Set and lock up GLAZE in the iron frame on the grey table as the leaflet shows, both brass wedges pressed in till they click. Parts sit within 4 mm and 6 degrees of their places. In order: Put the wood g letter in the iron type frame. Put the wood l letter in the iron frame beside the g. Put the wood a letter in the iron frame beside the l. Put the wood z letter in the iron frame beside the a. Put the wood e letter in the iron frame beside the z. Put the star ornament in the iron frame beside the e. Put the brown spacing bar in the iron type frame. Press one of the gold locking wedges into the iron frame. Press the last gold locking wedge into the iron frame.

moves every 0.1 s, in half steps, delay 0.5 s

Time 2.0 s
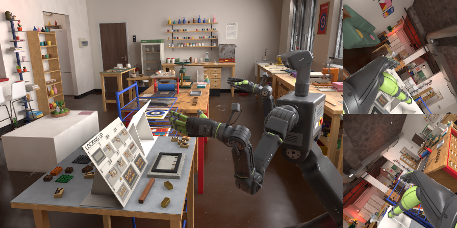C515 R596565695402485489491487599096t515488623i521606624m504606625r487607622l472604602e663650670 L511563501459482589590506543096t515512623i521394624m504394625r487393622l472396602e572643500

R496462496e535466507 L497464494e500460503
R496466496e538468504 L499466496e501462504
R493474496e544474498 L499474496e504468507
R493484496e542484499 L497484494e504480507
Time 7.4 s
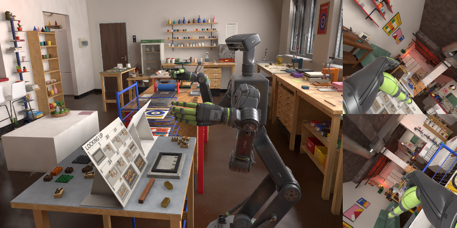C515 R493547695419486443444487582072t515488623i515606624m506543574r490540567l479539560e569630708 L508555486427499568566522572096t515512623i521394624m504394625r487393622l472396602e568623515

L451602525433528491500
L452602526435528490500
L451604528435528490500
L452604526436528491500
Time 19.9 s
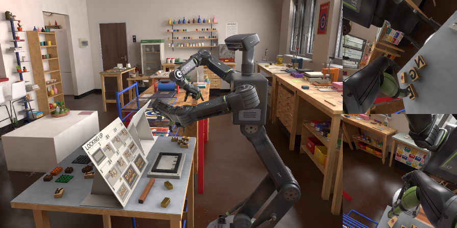C515 R533594691507593537599496490072t515488623i515606624m506543574r490540566l479539560e553527722 L504638665507593537401504510043t515493625i515414626m506457574r490460566l479461560e516592591

hold
hold
L510508498500502500500e499498501
R503498497 L517522500e499500499
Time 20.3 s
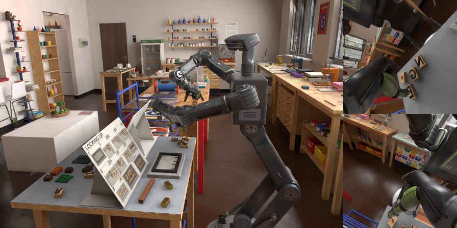C515 R533594692507593537599496490072t515488623i515606624m506543574r490540566l479539560e553527722 L504638665507593537401504510043t515493625i515414626m506457574r490460566l479461560e516592591

L523534500501504501500e500502497
L525540500501504501500e501504499
L523542500e501506504
L517538500500502500500e504506507
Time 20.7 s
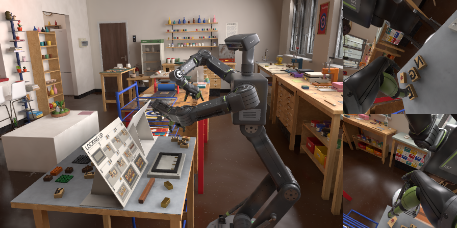C515 R533594691507593537599496490072t515488623i515606624m506543574r490540566l479539560e553527722 L505638665507593537401504510043t515493625i515414626m506457574r490460566l479461560e516593591

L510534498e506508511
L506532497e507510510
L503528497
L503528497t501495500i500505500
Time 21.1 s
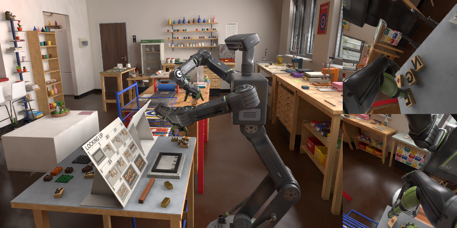C515 R533594691507593537599496490072t515488623i515606624m506543574r490540566l479539560e553527722 L509646665508593537401503513043t515493625i515414626m506457574r490460566l479461560e516593590

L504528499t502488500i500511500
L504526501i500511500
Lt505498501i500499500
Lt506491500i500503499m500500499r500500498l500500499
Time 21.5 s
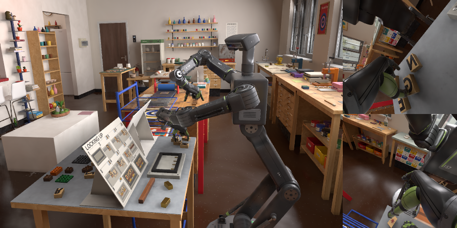C515 R534594691507593537599496490072t515488623i515606624m506543574r490540566l479539560e553527722 L510653665507593537401503513043t513493624i515414626m506457574r490460566l479461560e517594591

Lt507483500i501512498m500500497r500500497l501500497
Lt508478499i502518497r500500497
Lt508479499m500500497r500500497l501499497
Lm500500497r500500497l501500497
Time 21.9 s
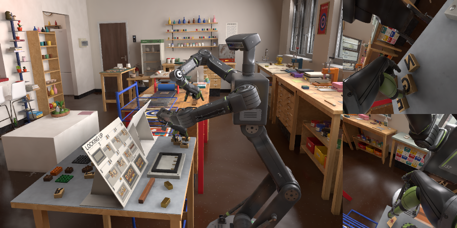C515 R533594690507593537599496490072t515488623i515606624m506543574r490540566l479539560e553528722 L510654665505592538401500512035t509491623i515424626m506457574r490460566l479461560e517595590

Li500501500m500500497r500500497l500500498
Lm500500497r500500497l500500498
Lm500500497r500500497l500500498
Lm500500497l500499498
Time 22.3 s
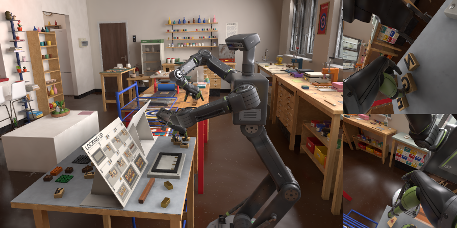C515 R533594691507593537599496490072t515488623i515606624m506543574r490540566l479539560e553528722 L509654665504592538401499512027t508488623i517436623m506457571r490460563l479461557e516595589

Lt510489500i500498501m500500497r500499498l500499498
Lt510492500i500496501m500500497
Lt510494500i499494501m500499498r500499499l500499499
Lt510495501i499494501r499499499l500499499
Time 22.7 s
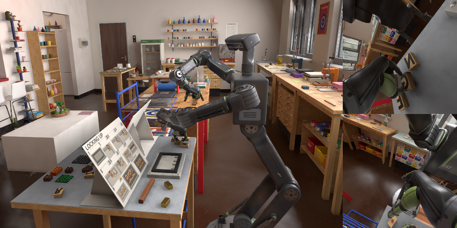C515 R534594691507593537599496490072t515488623i515606624m506543574r490540566l479539560e553527722 L510654666505592538401500513020t506482623i517438623m506457568r490460560l479460554e517595590

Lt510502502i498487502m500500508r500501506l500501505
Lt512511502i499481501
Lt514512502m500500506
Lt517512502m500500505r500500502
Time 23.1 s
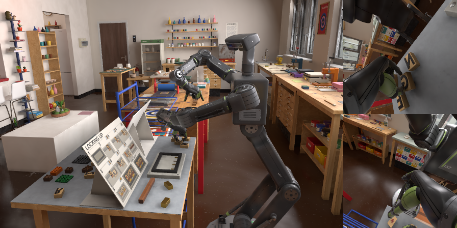C515 R533594691507593537599496490072t515488623i515606624m506543574r490540566l479539560e553527722 L510654665505592539401500513021t506482623i517436624m506457564r490459558l479459552e517595590

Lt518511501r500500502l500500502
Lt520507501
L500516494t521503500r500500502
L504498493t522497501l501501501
